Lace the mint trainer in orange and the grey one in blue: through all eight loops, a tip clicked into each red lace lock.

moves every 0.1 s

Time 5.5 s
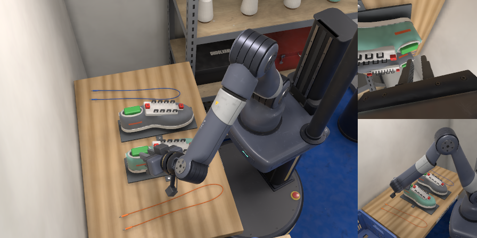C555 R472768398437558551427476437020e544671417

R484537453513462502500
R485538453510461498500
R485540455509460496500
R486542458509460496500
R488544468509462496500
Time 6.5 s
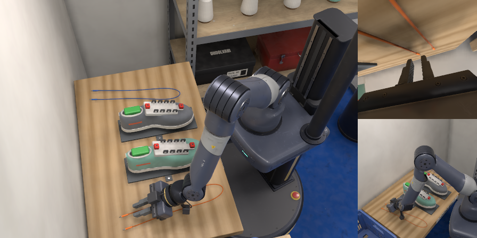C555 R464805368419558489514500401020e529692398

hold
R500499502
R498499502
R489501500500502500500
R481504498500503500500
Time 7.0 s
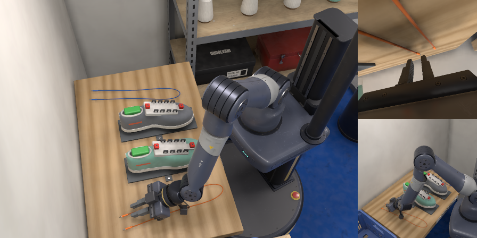C555 R461806368419557490513500401020e528692399

R480506498
R486507499
R492508500
R498509501
R500505501
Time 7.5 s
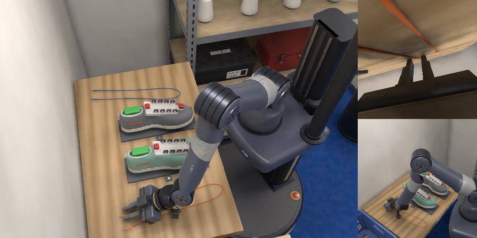C555 R455810367418557491512500401020e524697397

hold
hold
R501501501499499499500
R501500500499498499500
hold
R501500500500499500480
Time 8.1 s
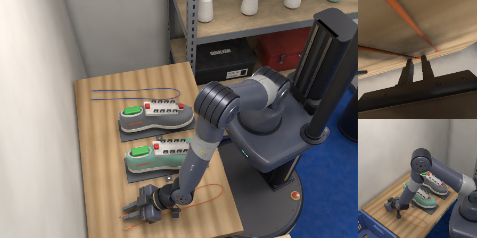C555 R455809367419557489513500401020e523697398

hold
hold
hold
hold
hold
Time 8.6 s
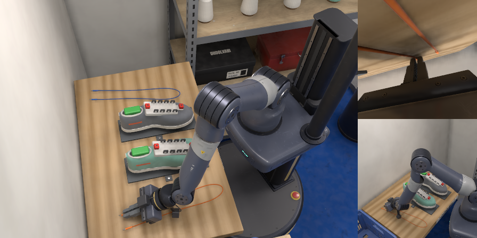C555 R455810367419557489514500401004e523697398

R501498501
R503489501
R506477502
R508463503
R510453505
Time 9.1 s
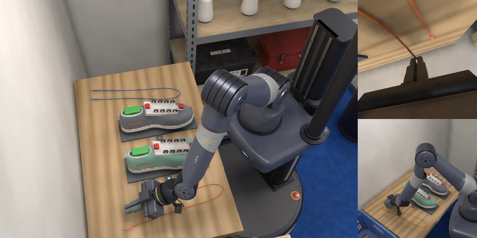C555 R458798368419557488514500401004e528690401

R523458514
R536470523501501499500
R543484527503506498500
R542494526506513495500
R536499520510520493500
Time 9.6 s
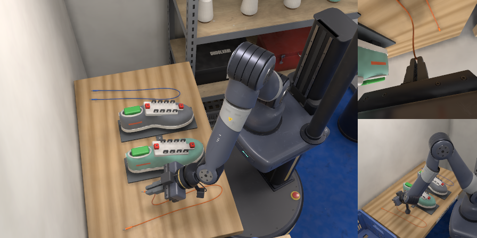C555 R477786379421561502502505400004e543675410

R531500516513524491500
R530500515513526486500
R531499518510526479500
R532498520506526474500
R531495522503526470500
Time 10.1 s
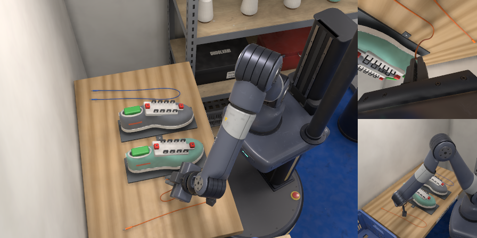C555 R493785388456578544464530412004e547675409

R529493524497522469500
R526490528486517469500
R524487533478513471500
R521485536474511474500
R519484538471509480500
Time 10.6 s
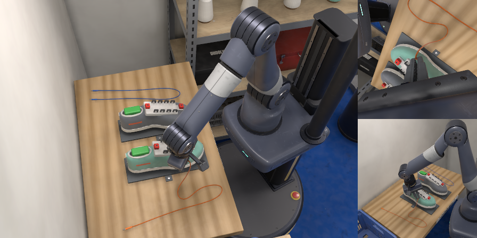C555 R506779404513597519456523413004e546666430

R519483540466507487500
R518486540465505493500
R514492536469503497500
R508500527477502498500
R502510515487501499500
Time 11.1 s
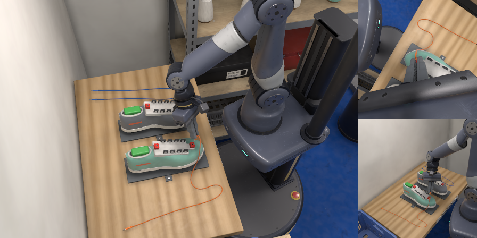C555 R513775422523591465449481416004e557660451

R499513506
R498508502499500500500
hold
hold
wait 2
R500503499
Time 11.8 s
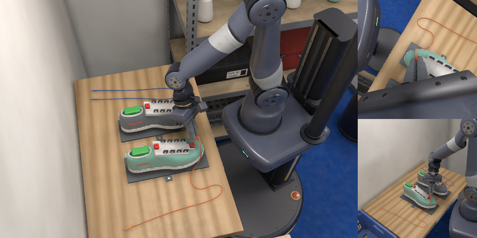C555 R513778423523590463449479416004e553660451

R499506498
R499507498
R499506500
R499506500
R498505500
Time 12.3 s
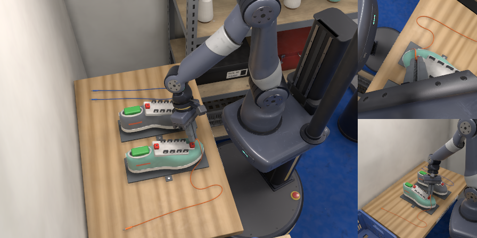C555 R512782422523590463449479416005e549661451

R499503500501499500500
hold
hold
R499503501
R498505500
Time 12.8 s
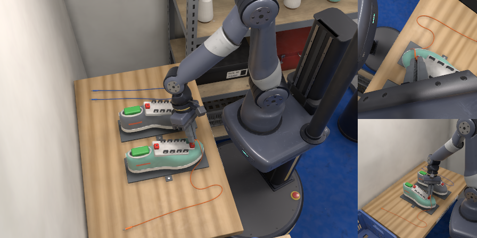C555 R512782422524590464450479416004e548662450

R498507500
R498508500
hold
hold
hold
R500502501
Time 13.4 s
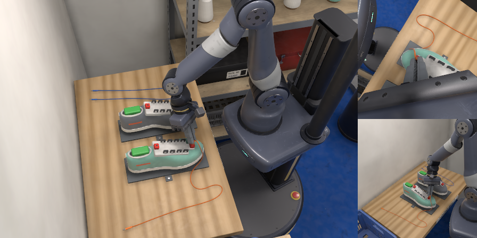C555 R512784422524590463450479416004e546662450

R500500501
R500499501
hold
hold
R500501501
R499502501500500500512
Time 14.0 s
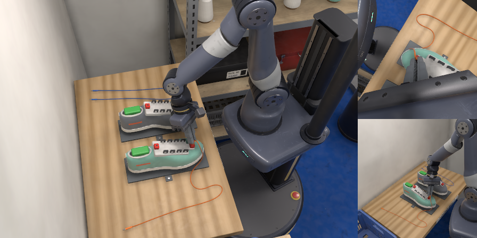C555 R511784422524590464450480416004e547662450

hold
hold
hold
R500497501500500500508
R497485505500499501500
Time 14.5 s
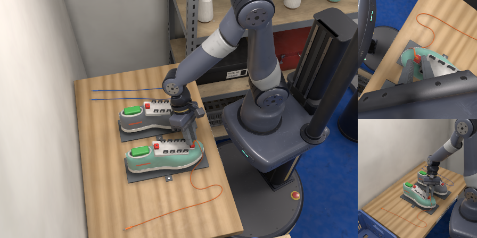C555 R511784422524590464450480416024e546662450

R493473506501496502500
R483474489503492503500
R474484467504488504500
R468493454504486505500
R466497451504486505500
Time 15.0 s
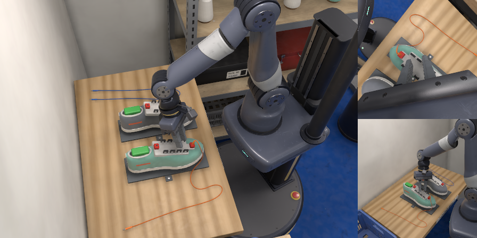C555 R500774412523593473466482408024e547662446

R465499450503486505500
R465500450503486505500
R465500450503486506500
R465500449504486506500
R465500449503486507500
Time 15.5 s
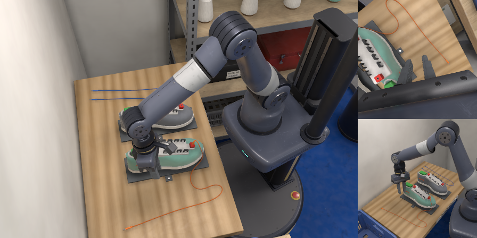C555 R481774384519597486493487401024e532672429

R465502450503486507500
R466509452503486508500
R468520455503487508500
R476536467502487508500
R485550481502487508500
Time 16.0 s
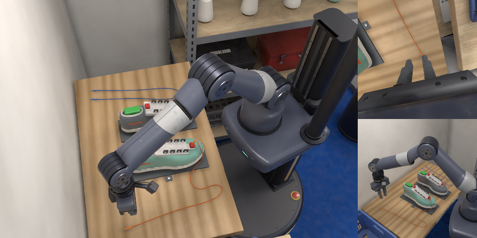C555 R464783360509600496520494402024e519689411

R494553493502488507500
R498549499502489506500
R500538502501493504500
R500525502
R500512502500500501500
